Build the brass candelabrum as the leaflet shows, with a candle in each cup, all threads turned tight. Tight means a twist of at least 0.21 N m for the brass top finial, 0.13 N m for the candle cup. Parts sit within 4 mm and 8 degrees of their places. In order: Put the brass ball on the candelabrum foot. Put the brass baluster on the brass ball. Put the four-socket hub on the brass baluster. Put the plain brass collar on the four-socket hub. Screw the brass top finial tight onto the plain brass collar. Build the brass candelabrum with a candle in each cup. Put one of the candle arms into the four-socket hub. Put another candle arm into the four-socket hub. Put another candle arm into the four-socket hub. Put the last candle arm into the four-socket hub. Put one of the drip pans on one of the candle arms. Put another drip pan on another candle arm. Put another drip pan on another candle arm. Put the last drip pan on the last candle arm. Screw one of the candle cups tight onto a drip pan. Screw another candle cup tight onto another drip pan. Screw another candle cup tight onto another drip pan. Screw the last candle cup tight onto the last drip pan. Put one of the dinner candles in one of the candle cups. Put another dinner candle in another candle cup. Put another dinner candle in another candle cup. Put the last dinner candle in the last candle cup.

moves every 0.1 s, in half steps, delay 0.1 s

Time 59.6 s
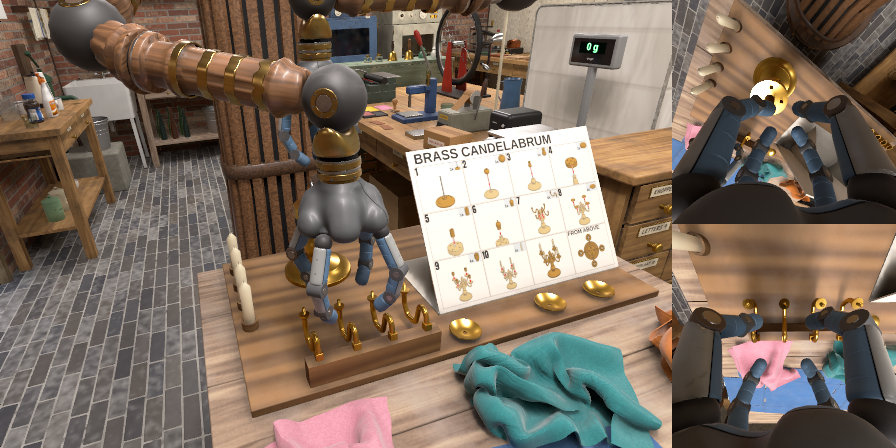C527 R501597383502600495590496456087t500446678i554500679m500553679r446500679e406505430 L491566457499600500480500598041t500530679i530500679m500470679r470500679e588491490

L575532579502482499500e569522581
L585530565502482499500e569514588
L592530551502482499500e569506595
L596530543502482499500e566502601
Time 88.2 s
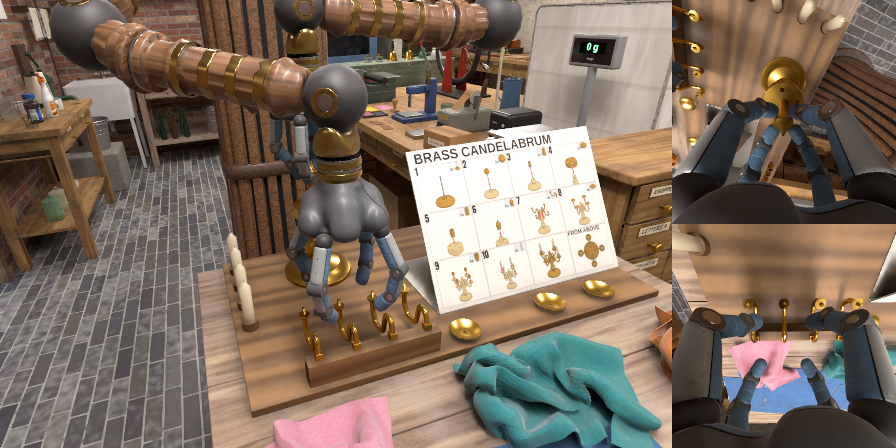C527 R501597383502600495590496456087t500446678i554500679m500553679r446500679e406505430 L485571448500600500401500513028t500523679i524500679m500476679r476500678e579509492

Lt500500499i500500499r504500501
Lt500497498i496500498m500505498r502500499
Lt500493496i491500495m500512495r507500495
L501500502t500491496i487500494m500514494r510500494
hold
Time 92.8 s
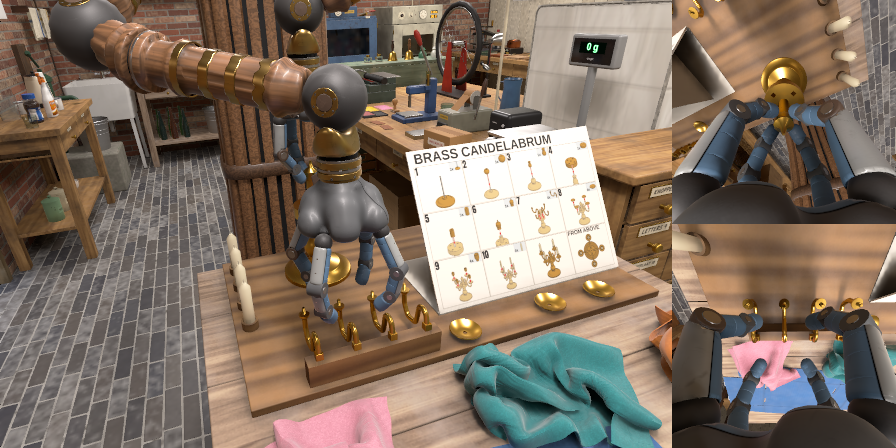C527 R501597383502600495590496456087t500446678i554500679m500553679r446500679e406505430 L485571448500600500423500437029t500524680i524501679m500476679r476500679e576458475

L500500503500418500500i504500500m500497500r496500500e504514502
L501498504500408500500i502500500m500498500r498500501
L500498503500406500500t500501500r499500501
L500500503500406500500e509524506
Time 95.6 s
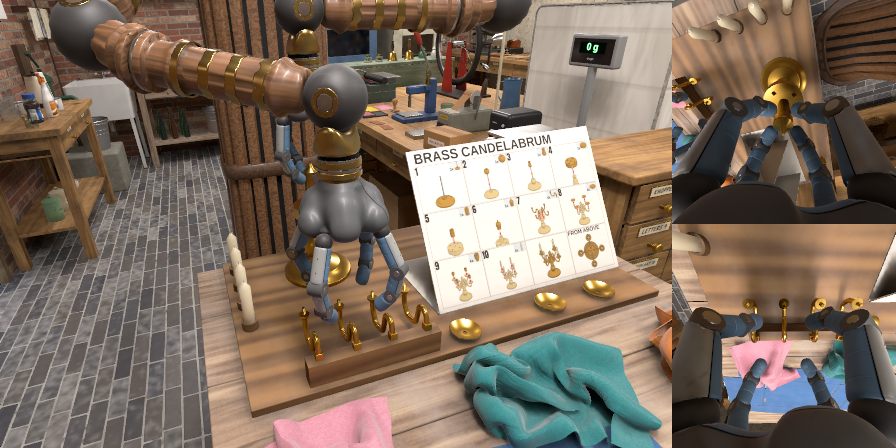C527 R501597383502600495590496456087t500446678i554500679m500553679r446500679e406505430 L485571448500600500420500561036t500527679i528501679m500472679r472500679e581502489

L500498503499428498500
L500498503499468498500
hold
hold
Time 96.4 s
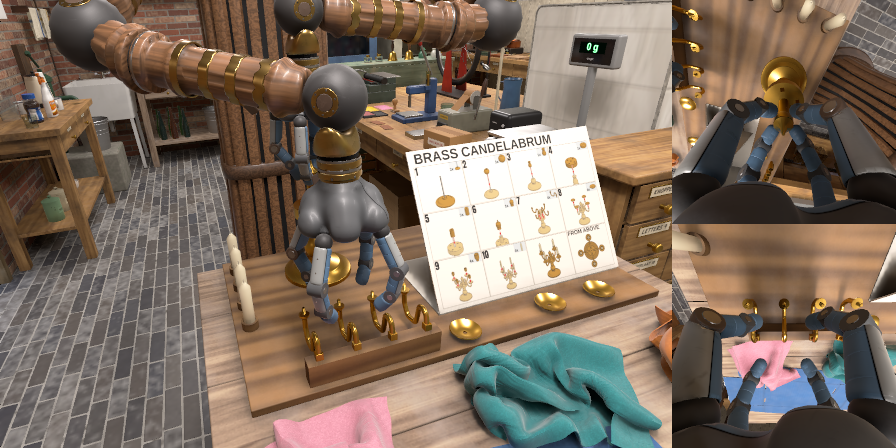C527 R501597383502600495590496456087t500446678i554500679m500553679r446500679e406505430 L485571448500600500401500513029t500524679i525500679m500476679r475500679e579509491

Lt500500499i499500500m500501500r506500500
Lt500498499i497500499m500503499r502500499
Lt500494497i491500495m500509495r507500495
Lt500490496i486500493m500514493r512500493
L500500503500510500500t500492496i488500493m500512493r511500494e503490498
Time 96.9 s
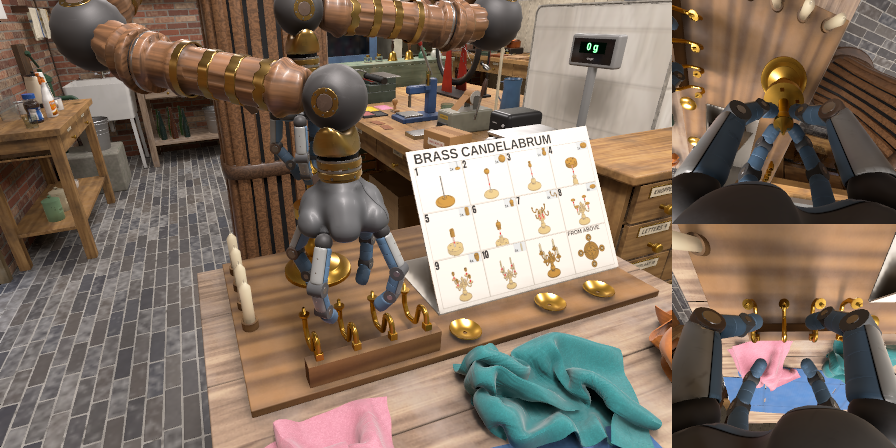C527 R501597383502600495590496456087t500446678i554500679m500553679r446500679e406505430 L485571448500600500401500513026t500523679i524500680m500477680r478500679e579509491

L500498503500546500500i488500494m500512494e508472490
L500498503500584500500
L500498503500598500500i488501494m501512494e512454482
L500498503501598502500t500492496i487501493m501514493r513500493
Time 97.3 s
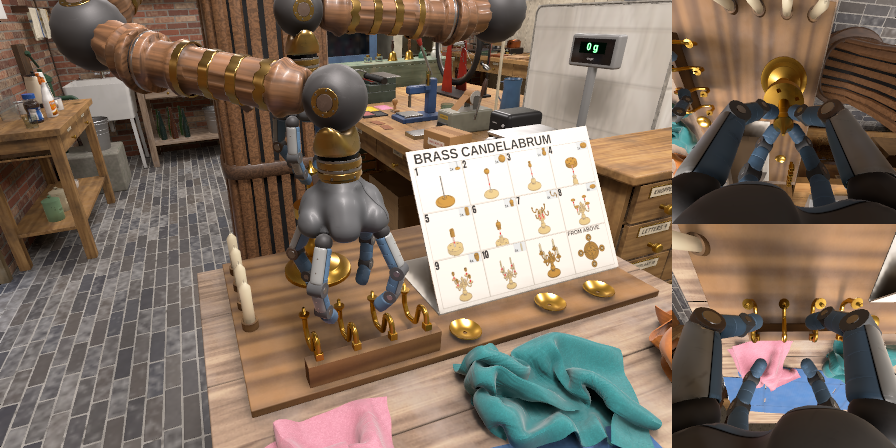C527 R501597383502600495590496456087t500446678i554500679m500553679r446500679e406505430 L485571448501600500411501546025t500522678i523499679m499478679r479500679e580504489

L500498503501596502500t500491496i485501493m501515493r514500493e510456486
L500498503500596500500t500490495i484501492m501516492r515500492
L500498503500596500500e501458484
L500498503500596500500
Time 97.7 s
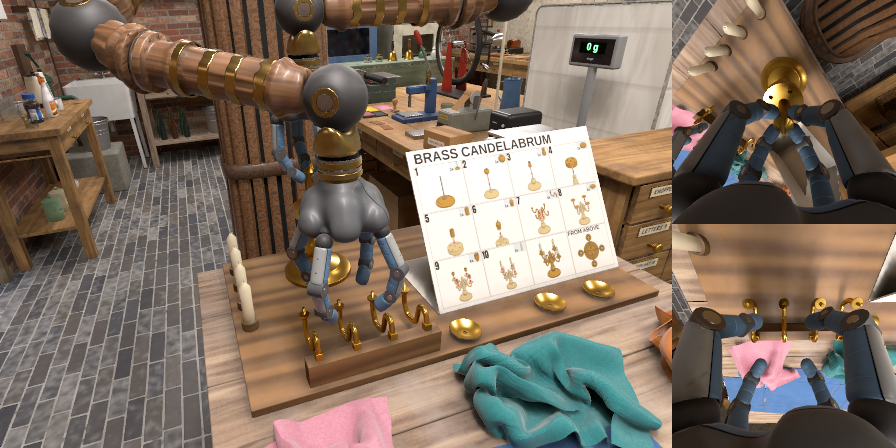C527 R501597383502600495590496456087t500446678i554500679m500553679r446500679e406505430 L485571448500600500465500594025t500522679i523499679m499478679r479500679e582494486

L500498503500598500500e505462489
L500498503501598502500
L500498503500596500500e499464488
L500498503500596500500
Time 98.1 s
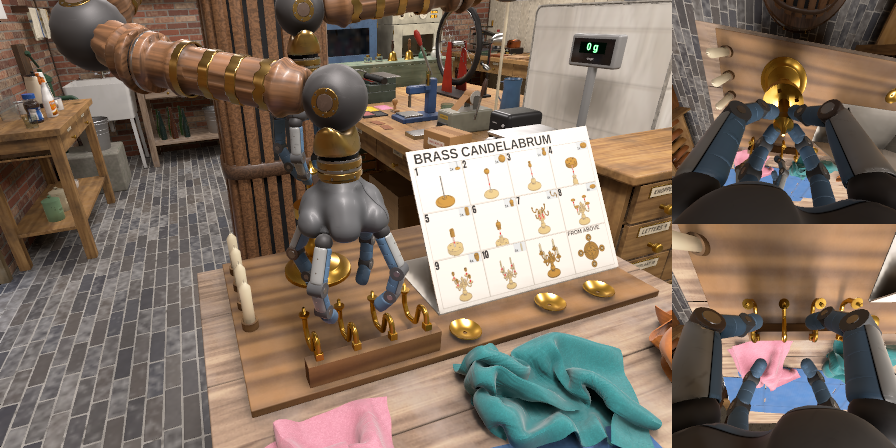C527 R501597383502600495590496456087t500446678i554500679m500553679r446500679e406505430 L485571448500600500538500593024t500522678i523499679m499478679r479500679e582486483

L500498503500596500500e495468489
L500498503500596500500
L500498503500598500500e493472490
L500498503500598500500
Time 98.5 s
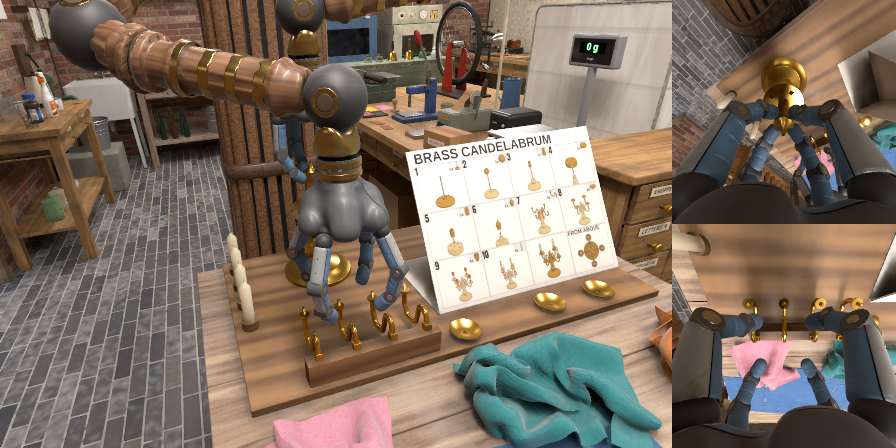C527 R501597383502600495590496456087t500446678i554500679m500553679r446500679e406505430 L485571448500600500590500543024t500522678i523499679m499478679r479500679e581478481

L500498503500596500500e493470490
L500498503500596500500
L500498503500596500500
L500498503500596500500e493478493
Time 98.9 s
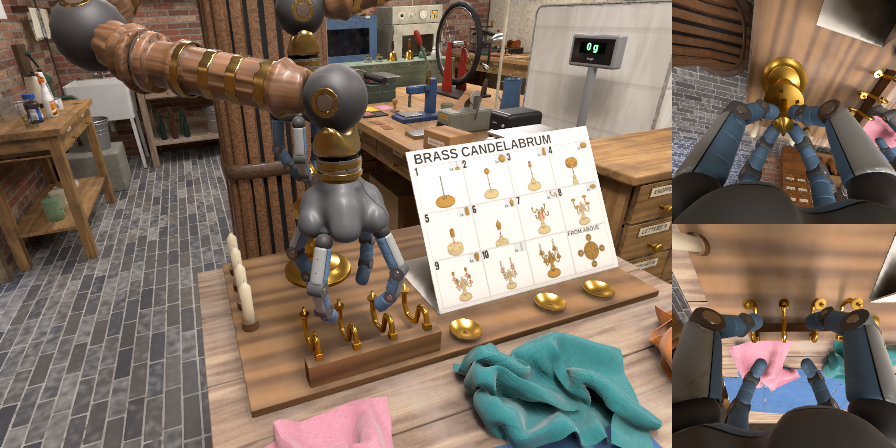C527 R501597383502600495590496456087t500446678i554500679m500553679r446500679e406505430 L485571448500600500596500471024t500522678i523500679m499478679r479500679e580472479

L500498503500598500500
L500498503500598500500i485502492m502516491r515499492e489474491
L500498503500596500500
L500498503500596500500
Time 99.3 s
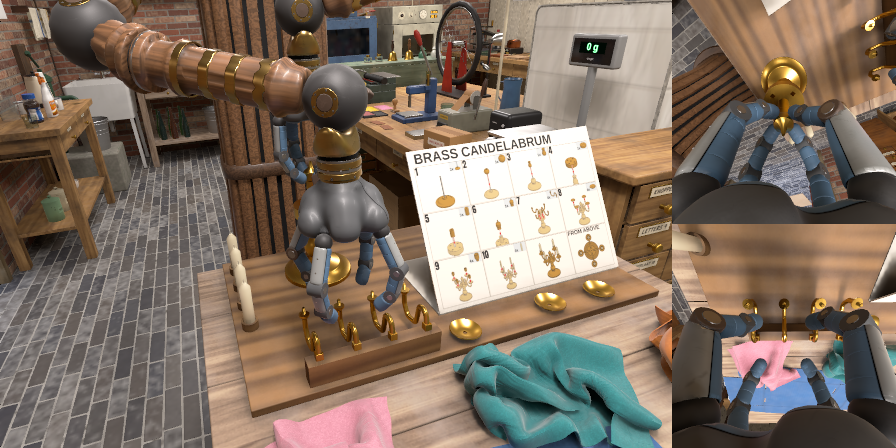C527 R501597383502600495590496456087t500446678i554500679m500553679r446500679e406505430 L485571448500600500551501414024t500522678i523500679m499478679r479500679e579466477

L502498503500596500500e491480494
L502498503500596500500
L500498503500598500500e491482494
L501498502498598501500
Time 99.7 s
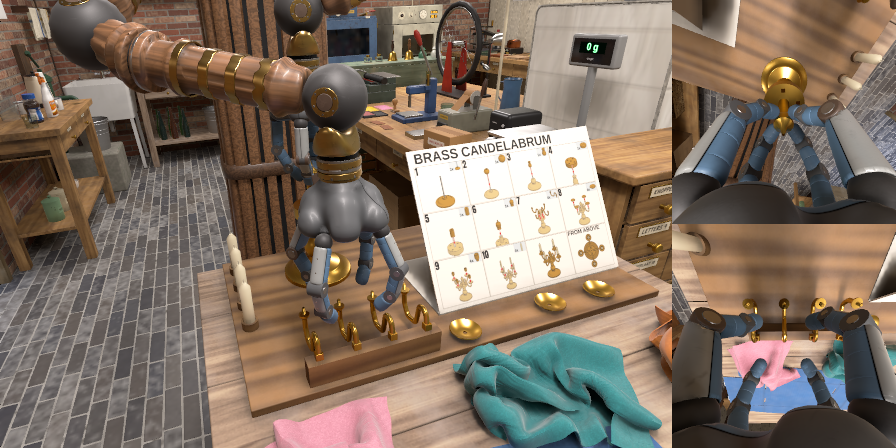C527 R501597383502600495590496456087t500446678i554500679m500553679r446500679e406504431 L485571448500600501480501402024t500522678i523500679m500478679r479500678e577462476

L501498502498596501500e495486496
L501498502500580500500
L501498502500544500500
hold
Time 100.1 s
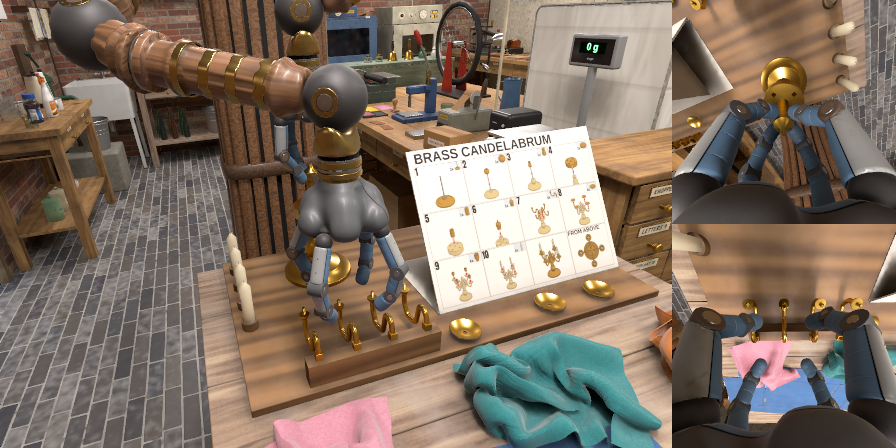C527 R501597383502600495590496456087t500446678i554500679m500553679r446500679e406505430 L485572448500600500422500438024t500522678i523500679m500478679r479500678e576458475

Lt500492496i486501493m502514493r512500494
Lt500491495m502515492r513500493
Lt500494497i491500496m501509496r508500496
Lt500499499i498500499m500502499r502500499
L501498502500498500500t500501500i501500500m500499500r499500500
L500498503500496500500t500501500i502500500m500499500r499500500
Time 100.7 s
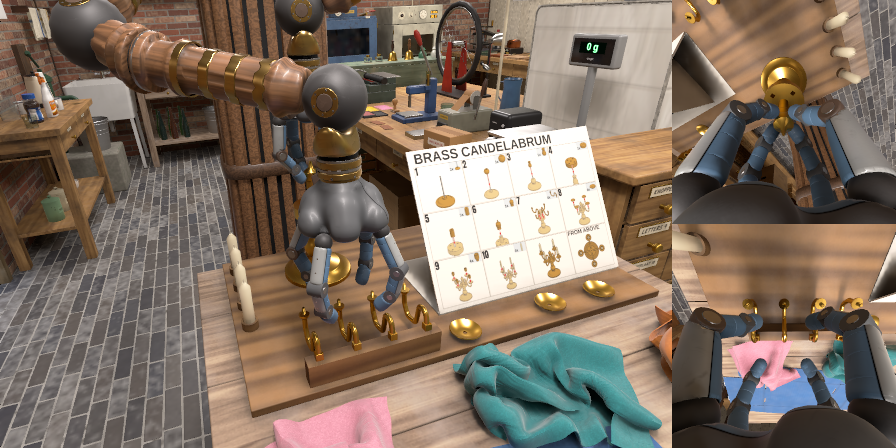C527 R501597383502600495590496456087t500446678i554500679m500553679r446500679e406505430 L485571448500600500419500442026t500522679i523500679m500478679r478500679e576458475

L500498503500490500500t500502500i502500500m500498500r498500500
L500498503500480500500t500502500i503500500m500498500r498500500
L500498503500464500500t500503499m500496499r497500499e499504498
L500500503500436500500t500502500m500497500
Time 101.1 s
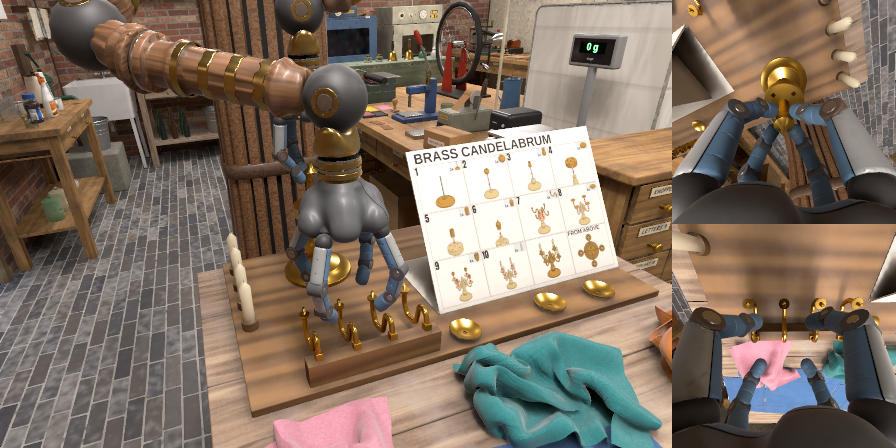C527 R501597383502600495590496456087t500446678i554500679m500553679r446500679e406505430 L485571448500600500424500435030t500525679i525500679m500475679r476500679e576459476

L500500503500414500500m500498500r497500500
L501500504500406500500t500501500e505522504
L501498504499406498500t500501500
L500498503499406498500e505520504
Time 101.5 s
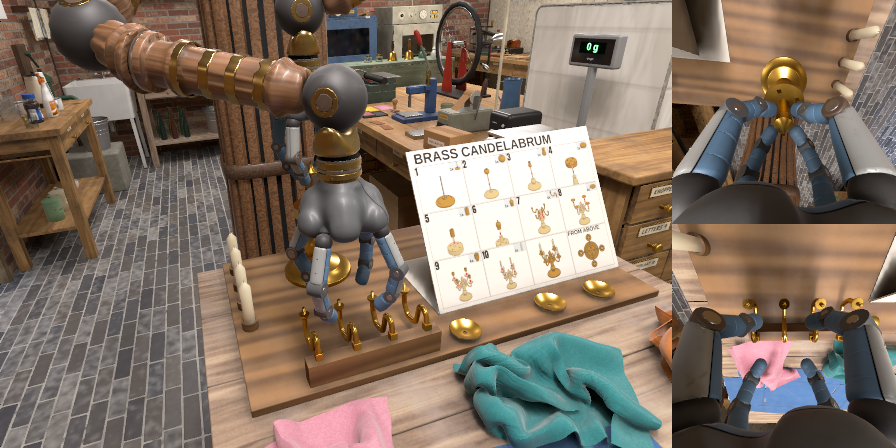C527 R501597383502600495590496456087t500446678i554500679m500553679r446500679e406505430 L485571448500600500473500404035t500527679i527500679m500473679r473500678e577462476

L500498503500406500500
L501500502500406500500e506524505
L502500503500406500500
L500498503500406500500e506522505
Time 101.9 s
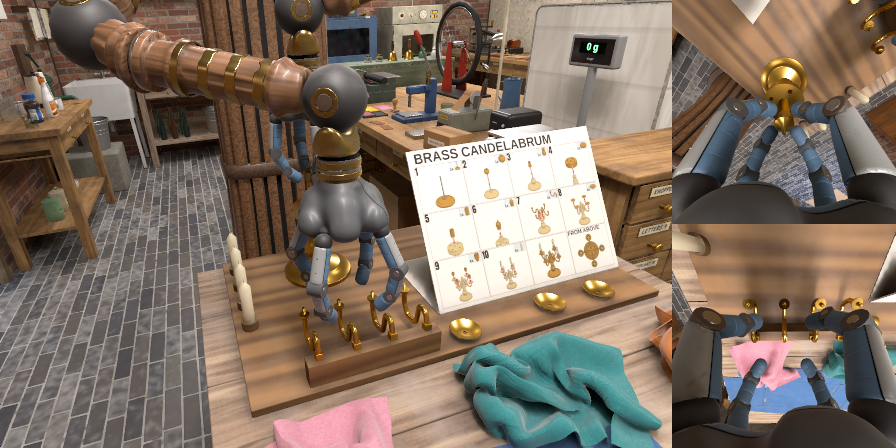C527 R501597383502600495590496456087t500446678i554500679m500553679r446500679e406505431 L485571448500600500543500410036t500528679i527500679m500473679r473500679e579466477

L500498503500406500500
L500500503500406500500e503522505
L500500503500406500500
L500498503500406500500
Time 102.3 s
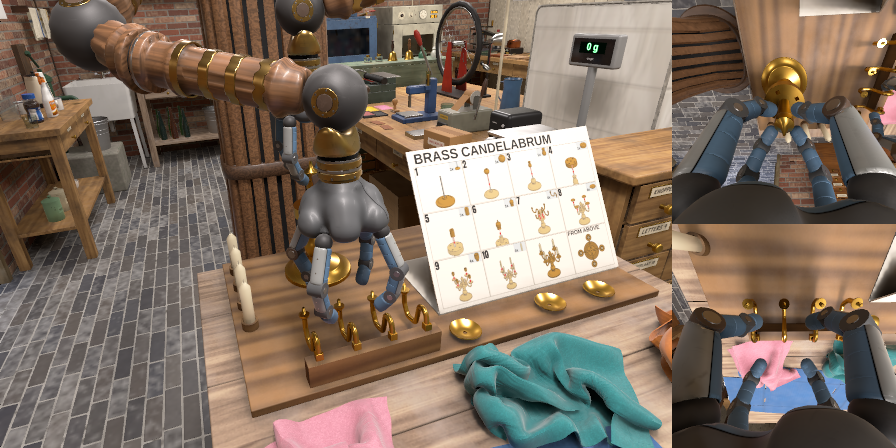C527 R501597383502600495590496456087t500446678i554500679m500553679r446500679e406505430 L485571448500600500592501461036t500528679i527500679m500473679r473500679e580471479

L500498503500406500500e506528508
L501500502500406500500
L500500503500406500500
L501500504500406500500e501532509
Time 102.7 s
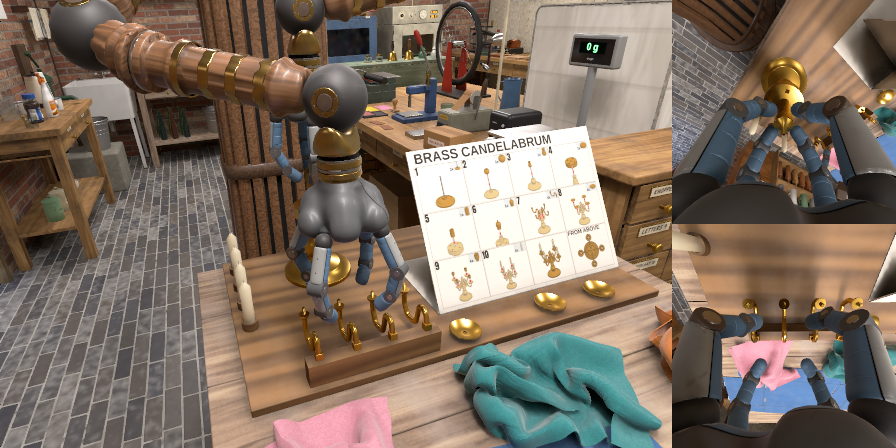C527 R501597383502600495590496456087t500446678i554500679m500553679r446500679e406505430 L485571448499600500595501531036t500528679i527500679m500473679r473500679e581477481

L500498503499406498500
L500498503500406500500e501530509
L500500503500404500500
L501498502500402500500
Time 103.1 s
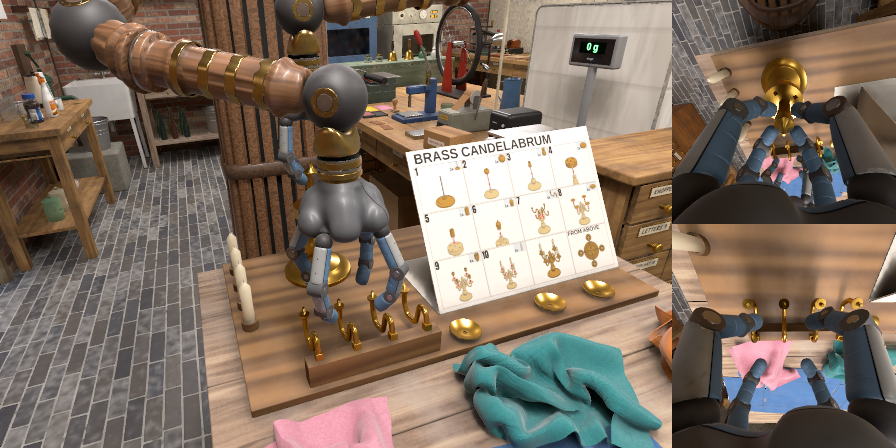C527 R501597383502600495590496456087t500446678i554500679m500553679r446500679e406505430 L485571448500600500551500586036t500528679i527500679m500473679r473500679e582484483

L500500503500400500500e499540513
L500500503500402500500
L500498503499402498500e496538512
L498500504499402498500
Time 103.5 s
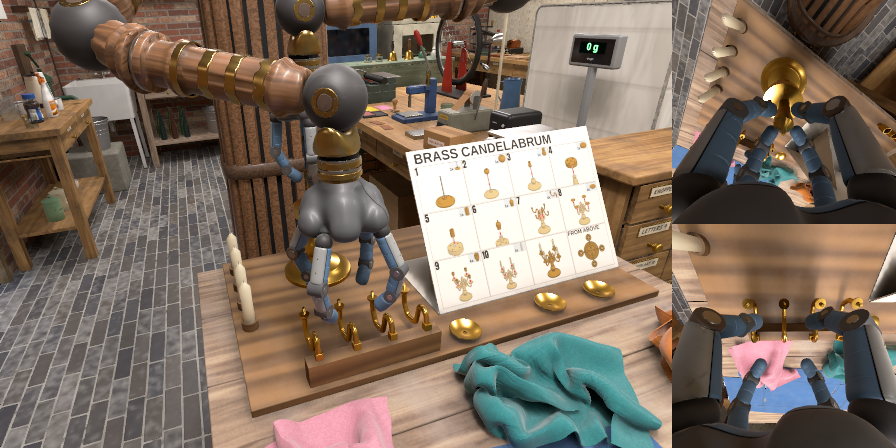C527 R501597383502600495590496456087t500446678i554500679m500553679r446500679e406505430 L485571448500600500478500598036t500528679i527500679m500473679r472500679e582493486

L500500503500402500500e493542515
L500500503500402500500
L500498503499402498500e491542516
L500500503499406498500
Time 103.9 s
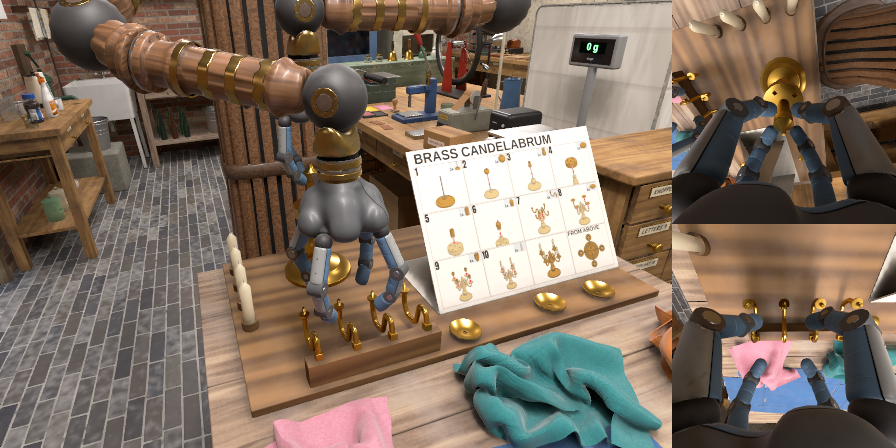C527 R501597383502600495590496456087t500446678i554500679m500553679r446500679e406505430 L485571448500600500417500556036t500528679i527500679m500473679r472500679e581502489

L500498503499440498500
L500498503500478500500
L500498503
hold
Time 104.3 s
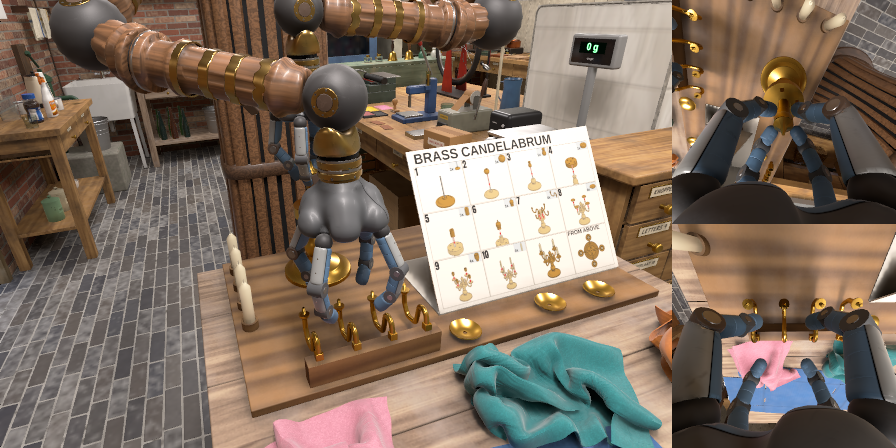C527 R501597383502600495590496456087t500446678i554500679m500553679r446500679e406505430 L485571448500600500401500513036t500528679i527500679m500473679r472500679e579509491

Lt500498500i497500500m500502500r502500500
Lt500496500i494500500m500505500r505500500
Lt500496500
Lt500496500i494500499m500506500r505500500
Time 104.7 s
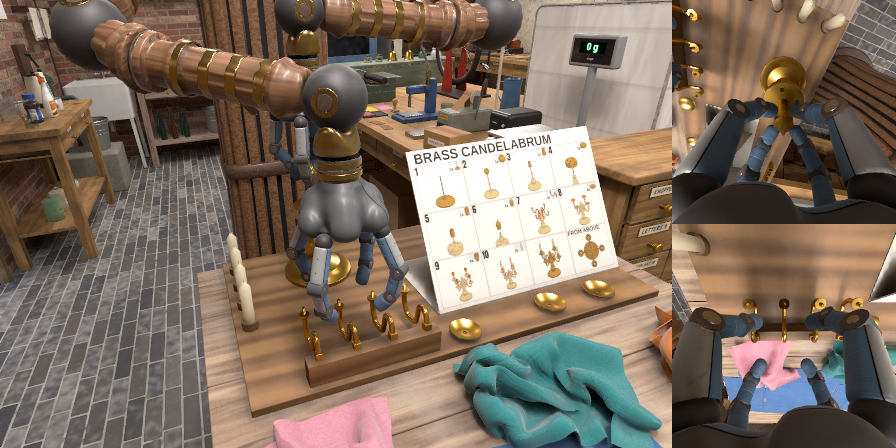C527 R501597383502600495590496456087t500446678i554500679m500553679r446500679e406505430 L485571448500600500401500513031t500525679i525500680m500475679r475500679e579509492

Lt500496500i499500499m500503500r505500500
Lt500501500i497500499m500502499r501500500
L500500503t500496497i490500495m500509495r507500496
Lt500492495i483500492m500515492r512500493
L500500503498504501500t500491495r513500492e502492496
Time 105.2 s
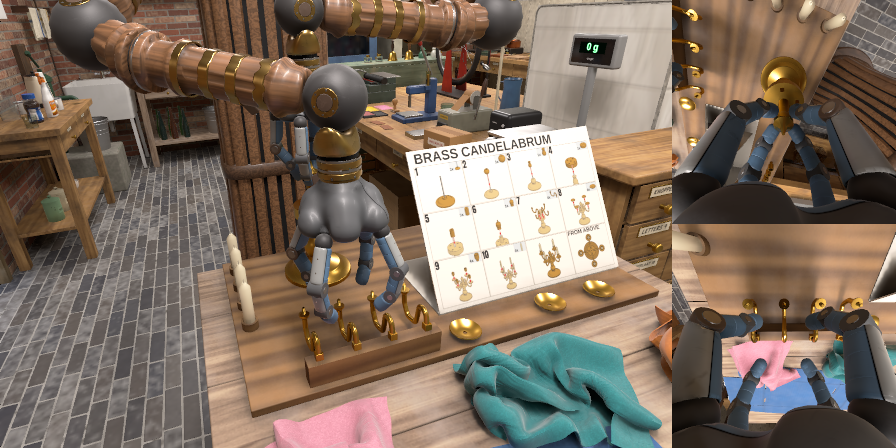C527 R501597383502600495590496456087t500446678i554500679m500553679r446500679e406505430 L485571448500600500401500513027t500524679i524500680m500477679r478500679e579509491

L500498503498538501500t500492496r512500493e508476490
L500498503500578500500
L500498503500596500500t500491496i483500491m502515492r514499493e507454483
L500498503500600500500t500490495i481500490m502517491r516499492
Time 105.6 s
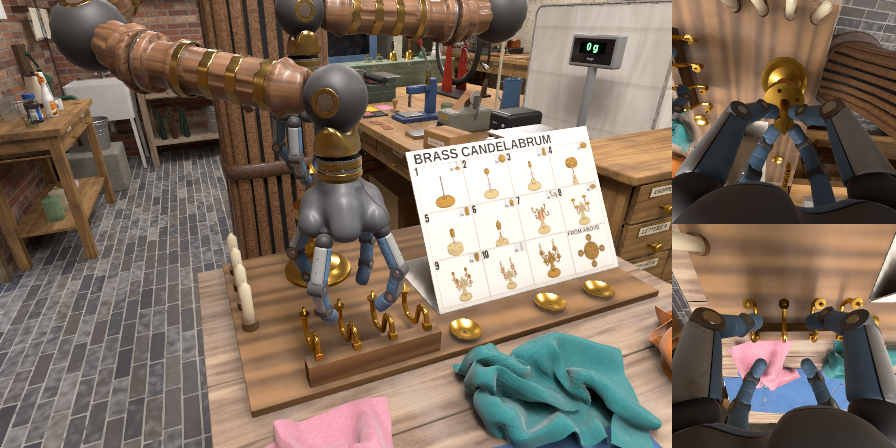C527 R501597383502600495590496456087t500446678i554500679m500553679r446500679e406505430 L485571448500600500409500542025t500522678i522500679m499478679r478500678e580504490

L501498504500600500500t500489494i479501488m502519489r518499490e506456484
L500498503500600500500
L500498503500598500500e504458485
L500498503502596499500i480501489
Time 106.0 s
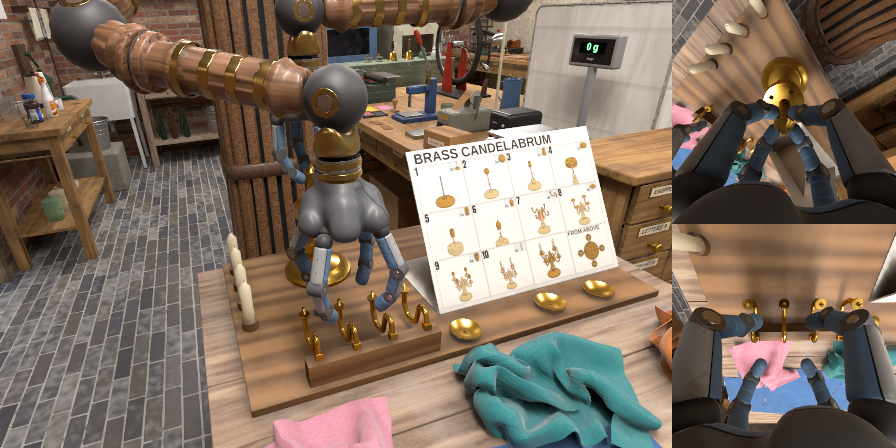C527 R501597383502600495590496456087t500446678i554500679m500553679r446500679e406505430 L485572448500600499463501593024t500522678i522500679m499478679r478500678e582494486

L500498503502596499500e500460486
L500496503501596502500
L500498503500596500500e500466490
L501498504500596500500m503519490
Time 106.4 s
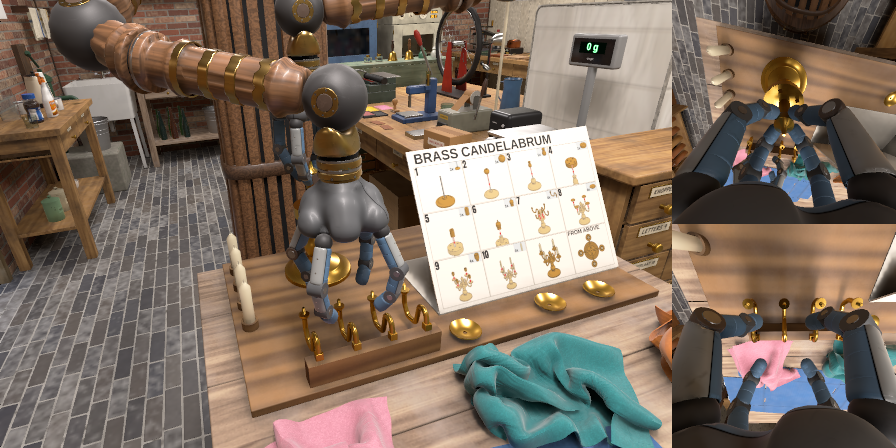C527 R501597383502600495590496456087t500446678i554500679m500553679r446500679e406505430 L485572448500600500535500594024t500522678i522500679m499478678r478500678e582486483

L501496502500594500500e498466490
L500498503500594500500
L500498503500596500500e496470491
L501496502500596500500
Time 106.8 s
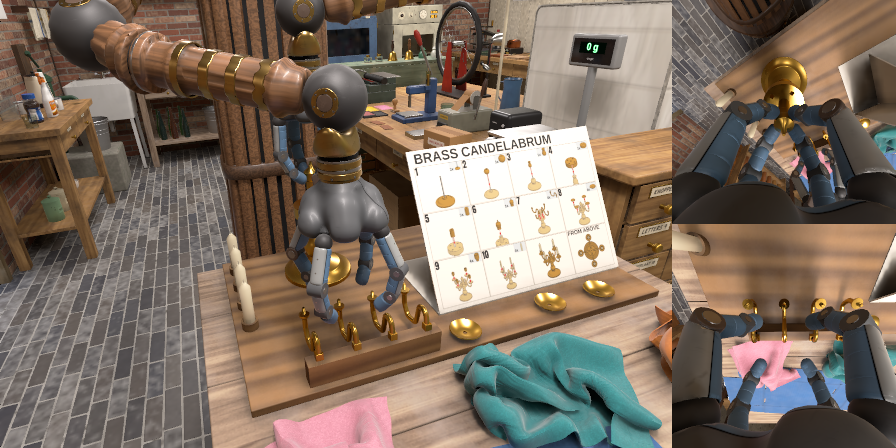C527 R501597383502600495590496456087t500446678i554500679m500553679r446500679e406505430 L485572448499600500588501547024t500522678i522500679m499478679r478500678e581479481

L501496502500596500500e490472490
L500498503500594500500
L500498503499594498500e494474492
L501496502499596498500i480502489m504519489r518498490
